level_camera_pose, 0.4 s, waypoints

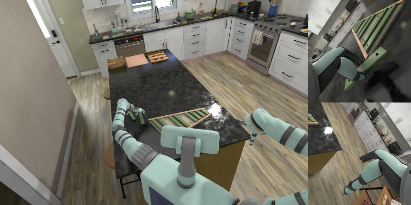R 382 634 501, 0 100 0, 76 0 65, 81, tips 13 -10 103, 18 89 104, 3 90 105. L -217 928 1021, 12 99 3, -96 12 -24, 22, tips 13 -20 105, 18 -54 105, 4 -54 105. Base. Camera 976, -7 61 79, 99 12 0
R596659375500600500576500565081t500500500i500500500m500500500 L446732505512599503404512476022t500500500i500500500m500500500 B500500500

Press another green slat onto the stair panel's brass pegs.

L467728503512599504406512468007t501488497i500508498m500505499
